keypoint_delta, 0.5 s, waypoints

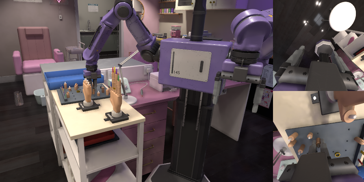R -259 423 1159, 0 100 0, -88 0 -48, 16. L 292 230 537, 0 100 0, -86 0 51, 94. Base. Camera 475, 1 35 94, 100 -2 0

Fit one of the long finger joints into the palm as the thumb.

R479413427485501492513501507 L501500500 B500500500
